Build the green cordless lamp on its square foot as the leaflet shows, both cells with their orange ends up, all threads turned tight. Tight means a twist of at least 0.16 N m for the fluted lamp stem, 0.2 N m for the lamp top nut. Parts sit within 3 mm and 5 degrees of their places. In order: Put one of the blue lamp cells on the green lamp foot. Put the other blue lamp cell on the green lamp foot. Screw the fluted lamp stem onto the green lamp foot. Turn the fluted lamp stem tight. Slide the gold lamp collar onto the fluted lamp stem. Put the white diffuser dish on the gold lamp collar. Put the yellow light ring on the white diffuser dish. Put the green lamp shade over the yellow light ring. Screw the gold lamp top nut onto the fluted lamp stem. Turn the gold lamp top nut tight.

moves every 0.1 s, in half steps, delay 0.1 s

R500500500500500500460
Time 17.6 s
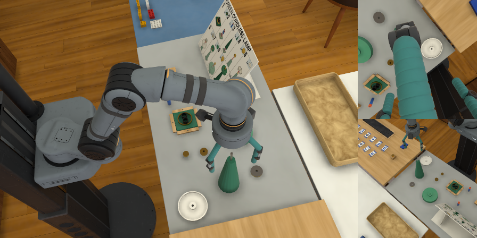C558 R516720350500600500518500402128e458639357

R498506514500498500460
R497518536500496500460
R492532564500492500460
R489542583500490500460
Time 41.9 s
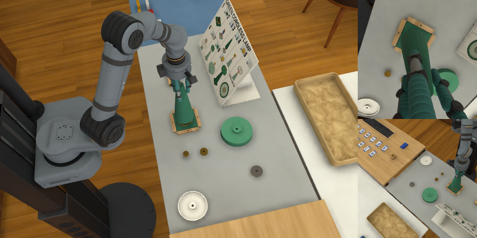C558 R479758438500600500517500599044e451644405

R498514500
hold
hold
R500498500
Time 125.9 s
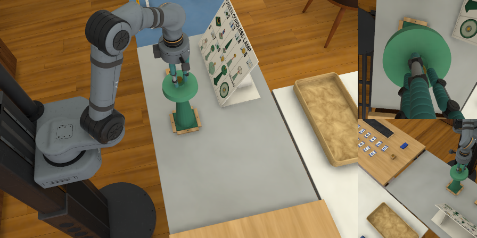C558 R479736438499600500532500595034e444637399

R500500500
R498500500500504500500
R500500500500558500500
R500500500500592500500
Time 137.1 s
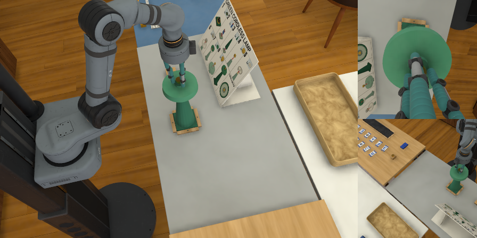C558 R479737438501600499459500409034e439634406

R500500500502392500500
R500500500500392500500
R500500500500394502500
R500500500500394502500
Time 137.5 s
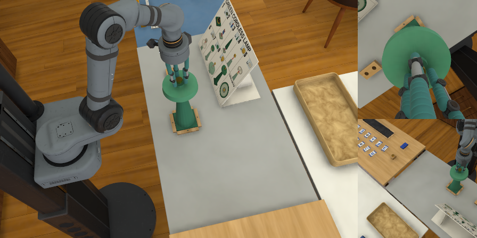C558 R479737438501600500538500407034e440634403

R500500500500392500500
R500500500502392500500
R500500500502392500500
R500500500500392500500
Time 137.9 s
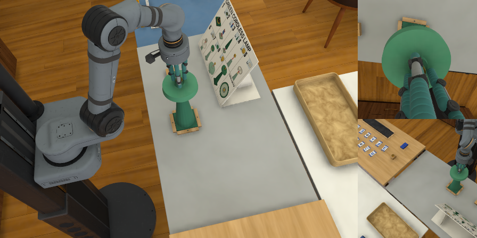C558 R479737438500600501593500463034e442635401

R500500500500392500500
R500500500500392500500
R500500500500392500500
R500500500500392500500
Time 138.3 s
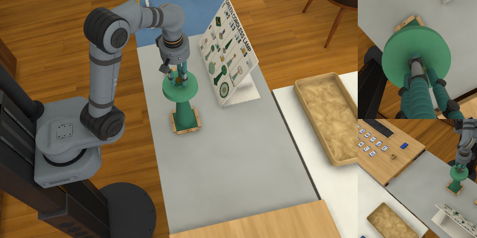C558 R479737438500600500591500542034e443636400

R500500500500392500500
R500500500500392500500
R500500500500392500500
R500500500500400500483
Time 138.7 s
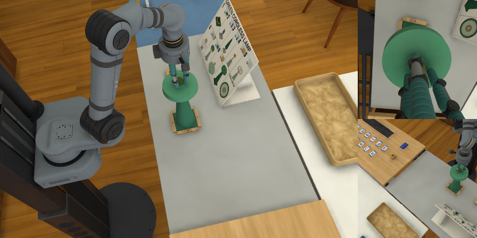C558 R479737438500600500532500595034e444637399

R500500500500448500500
R500500500500504500500
R500500500500556500500
R500500500500592500500
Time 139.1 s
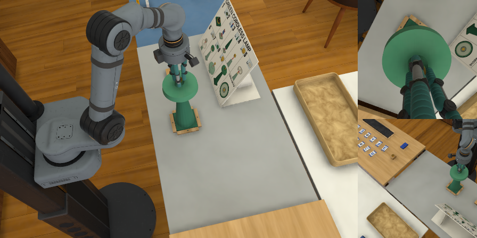C558 R479737438500600500509500600024e444637399

R500500500500606500500
R500500500500608500490
R500500500500608500500
R500500500500606500500
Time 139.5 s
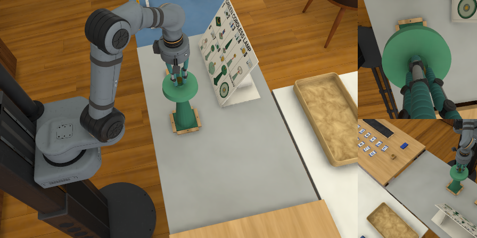C558 R479737438500600500577500564024e444636399

R500500500500608500500
R500500500500608500500
R500500500500608500500
R500500500500608500500
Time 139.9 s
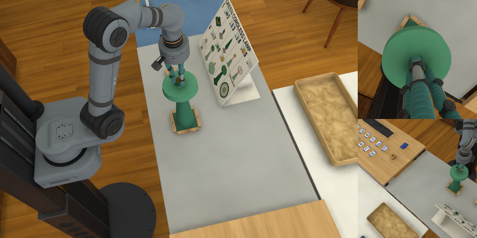C558 R479737438500600500599500489024e443635401

R500500500500608500500
R500500500500606500500
R500500500500606500500
R502500500500608500500
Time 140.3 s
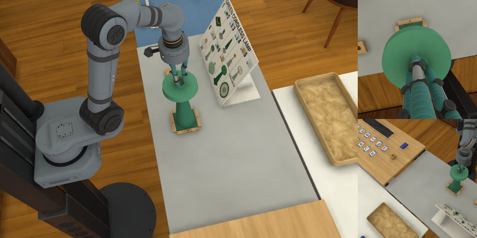C558 R479737438501600500561500421024e441635402

R500500500500608500500
R500500500500608500500
R500500500500608500500
R502500500500608500500
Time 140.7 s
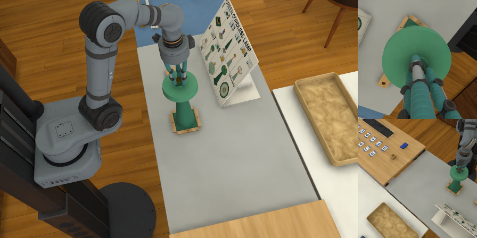C558 R479737438501600500485500401024e440634404

R502500500500606500500
R500500500500606500500
R500500500500608500500
R500500500500608500500
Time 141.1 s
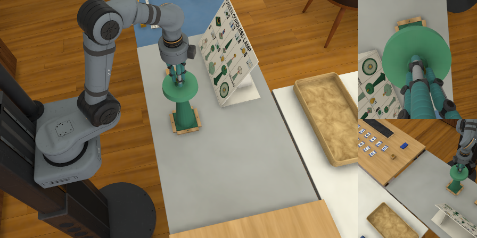C558 R479737438501600500418500442024e438634406

R500500500500608500500
R500500500500604500500
R500500500500588500500
R502500500500568500500
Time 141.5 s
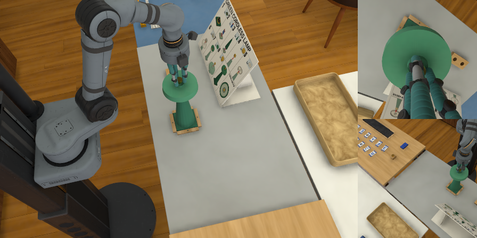C558 R479737438500600500401500516024e437634409

R502500500500546500500e504500501
R500500500500528500500
R500500500500516500500
hold
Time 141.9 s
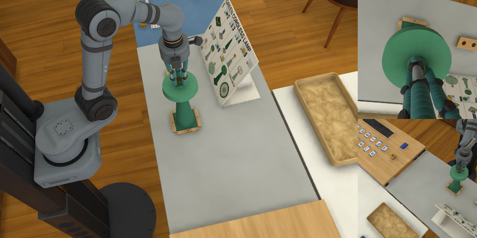C558 R479737438500600500410500544024e437634409

hold
R502500498500516500500
R502500500500528500500
R500500500500528500500
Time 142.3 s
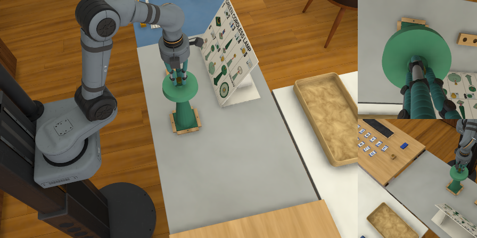C558 R479737438500600500414500551024e437634409

R500500500500522500500
R500500500500514500500
hold
hold
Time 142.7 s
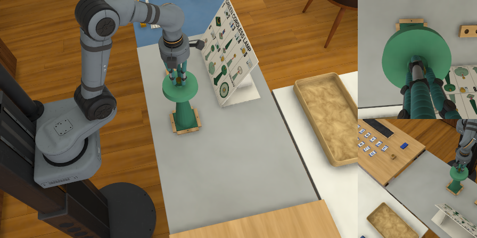C558 R479737438500600500421500562024e436634410

R502500500500502500511
hold
hold
hold
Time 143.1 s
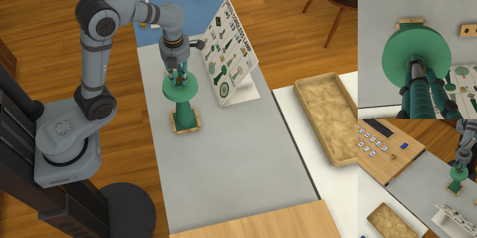C558 R479737438500600500422500562032e436634410

R498496500
R498482500
R498466500500500500535
R497458495
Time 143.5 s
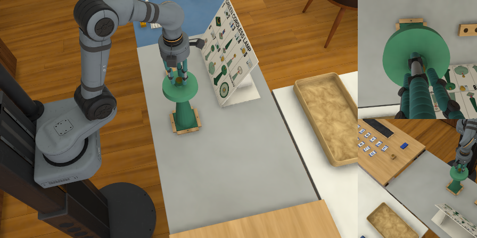C558 R479734438500600500422500563035e436634409

R493452493
R487438490
R482424487
R480422487
